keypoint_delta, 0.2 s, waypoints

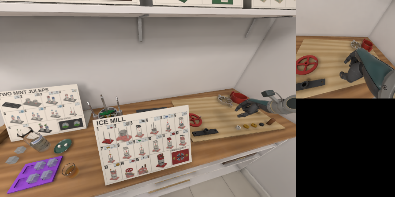R 517 409 401, -35 92 16, 36 -2 93, 19, tips 15 23 124, 15 70 125, 6 43 74, -10 40 66, -22 39 60. Base. Head 3 37. Camera 571, 0 61 80, 100 0 0

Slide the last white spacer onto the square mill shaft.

R543536501499500497503500505t500500500i500500500m500501500r499500500l500500499 B500500500 E500500
